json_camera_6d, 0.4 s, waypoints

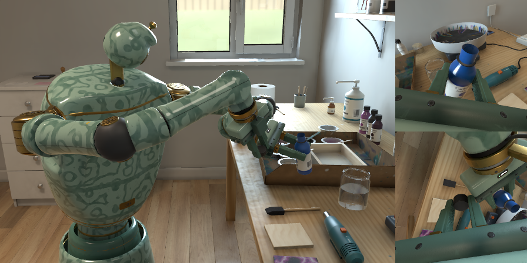R 165 46 995, 40 71 58, 67 -66 35, 25. L 289 53 1037, 89 35 -29, -45 57 -69, 40. Camera 566, -1 -95 -31
{"right": {"position": [0.165, 0.046, 0.995], "rotation": [-0.628, -0.251, 0.737, 0.670, -0.655, 0.348], "gripper": 0.025}, "left": {"position": [0.289, 0.053, 1.037], "rotation": [0.076, -0.740, -0.668, -0.447, 0.574, -0.686], "gripper": 0.040}}

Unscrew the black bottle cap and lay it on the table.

{"right": {"position": [0.166, 0.041, 0.994], "rotation": [-0.628, -0.250, 0.737, 0.665, -0.666, 0.340], "gripper": 0.019}, "left": {"position": [0.287, 0.056, 1.036], "rotation": [0.056, -0.731, -0.680, -0.438, 0.594, -0.675], "gripper": 0.033}}
